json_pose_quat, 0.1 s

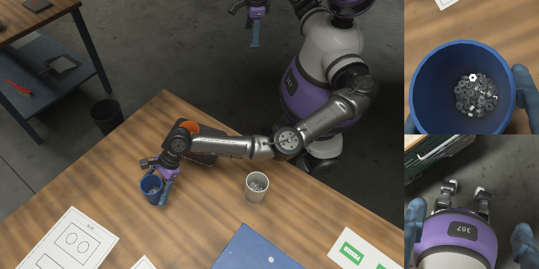R 376 22 307, 0 0 -100, 0 -100 0, 100. L 768 455 50, 51 37 -77, 59 -81 0, 90. Camera 620 863 897, -4 -59 -81, -99 10 -3
{"right": {"position": [0.376, 0.022, 0.307], "rotation": [0.001, -1.000, 0.001, -0.001], "gripper": 0.100}, "left": {"position": [0.768, 0.455, 0.050], "rotation": [0.105, -0.896, -0.290, -0.321], "gripper": 0.090}}

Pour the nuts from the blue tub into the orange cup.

{"left": {"position": [0.768, 0.456, 0.050], "rotation": [0.105, -0.895, -0.290, -0.322]}}
